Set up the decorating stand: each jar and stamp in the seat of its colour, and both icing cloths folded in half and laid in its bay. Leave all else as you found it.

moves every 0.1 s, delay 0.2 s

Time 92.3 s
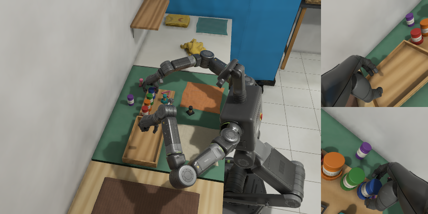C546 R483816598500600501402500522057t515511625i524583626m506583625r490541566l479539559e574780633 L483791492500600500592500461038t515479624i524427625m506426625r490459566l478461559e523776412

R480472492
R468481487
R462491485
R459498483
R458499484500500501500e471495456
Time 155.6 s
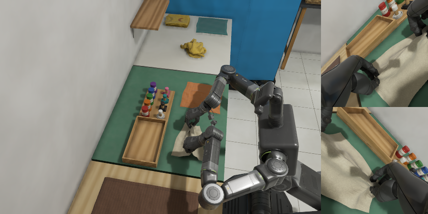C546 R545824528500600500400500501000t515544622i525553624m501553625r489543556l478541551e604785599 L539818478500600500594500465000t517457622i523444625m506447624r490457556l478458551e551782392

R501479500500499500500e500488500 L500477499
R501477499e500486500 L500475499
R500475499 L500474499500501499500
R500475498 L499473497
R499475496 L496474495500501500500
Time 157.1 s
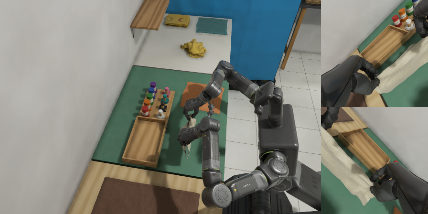C546 R541797519500600500400500500000t515544622i525553624m501553625r489543556l478541551e595770590 L530790469500600500593500463000t517457622i523444625m506447624r490457556l478458551e555770386

hold
hold
hold
hold
R501499500
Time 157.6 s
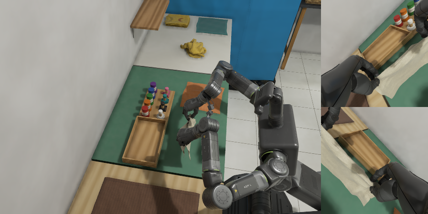C546 R540796517500600500400500500000t515544622i525553624m501553625r489543556l478541551e593769589 L529789468500600500593500463000t517457622i523444625m506447624r490457556l478458551e555770385

hold
hold
hold
hold
hold
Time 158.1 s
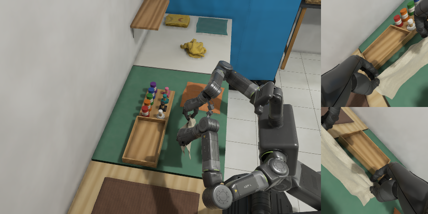C546 R540796517500600500400500500000t515544622i525553624m501553625r489543556l478541551e593769588 L529789468500600500593500463000t517457622i523444625m506447624r490457556l478458551e555770385

hold
hold
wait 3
R498499501 L497499501e500498501
R494499502500500501500 L493499502500501501500e500498501
R489500503500500502500 L489498503500501502500
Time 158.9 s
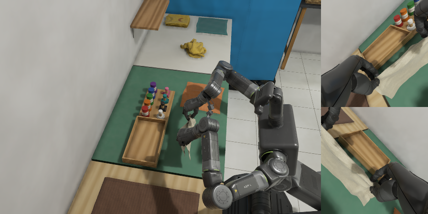C546 R540796517500600500400500500000t515544622i525553624m501553625r489543556l478541551e593769588 L529789468500600500593500463000t517457622i523444625m506447624r490457556l478458551e555770385

R485500503500500503500 L486498503500500503500
R482500504501500503500e498500498 L483499503501500503500
R479499505501500504500 L480499504501500504500
R476499506501500505500 L477499505501500504500
R474500506501500505500 L474499505501500505500
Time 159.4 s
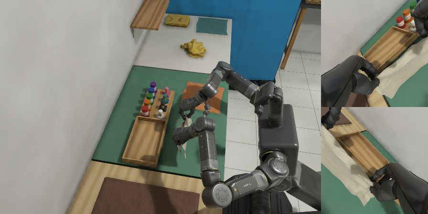C546 R534796519497600500400497500000t515544622i525553624m501553625r489543556l478541551e592769588 L523789469497600500593503462000t517457622i523444625m506447624r490457556l478458551e555770386

R472500506501500505500 L472500506501500505500
R471500506501500505500 L472499506501500505500
R471500506501500505500 L472498506501500506500
R472500506501500505500 L471498506501500506500
R471500506501500506500e495502494 L471499506501500506500e496501508
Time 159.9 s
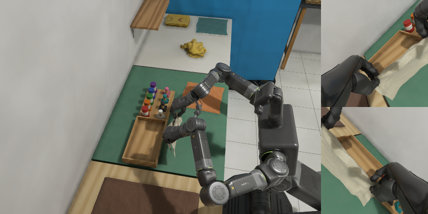C546 R521796521491600502400491500000t515544622i525553624m501553625r489543556l478541551e590771586 L511789472491600502592509462000t517457622i523444625m506447624r490457556l478458551e553772390

R471500506501500506500 L472499506501500505500
R471500506501500506500 L472499505501500505500
R471500506501500506500 L471499506501500505500
R471501506501500505500 L471499506501500506500
R471500507501500505500 L471498506502500506500
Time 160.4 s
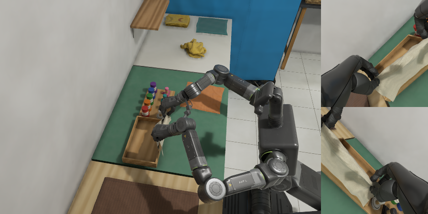C546 R505797525481598504402481499000t515544622i525553624m501553625r489543556l478541551e587772583 L495789475482598503591518463000t517457622i523444625m506447624r490457556l478458551e551773394

R472499507501500505500 L472499506502500506500
R472499506501500506500 L472499505501500505500
R471500506501500506500e492503489 L472499506501500505500
R471501506501500506500e491502487 L471498506501500505500e496500515
R471500507501500506500 L471499506501500506500e496500515
